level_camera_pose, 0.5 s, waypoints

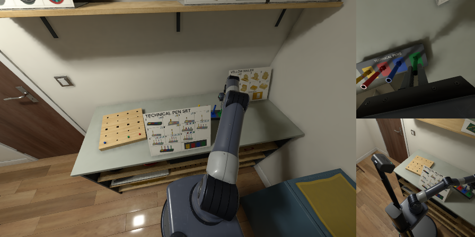R 362 659 696, 1 100 -1, 100 -1 6, 13. Base. Head -9 49. Camera 1598, 0 76 65, 100 0 0
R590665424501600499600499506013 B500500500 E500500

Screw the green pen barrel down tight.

R591665424500600500553500415000
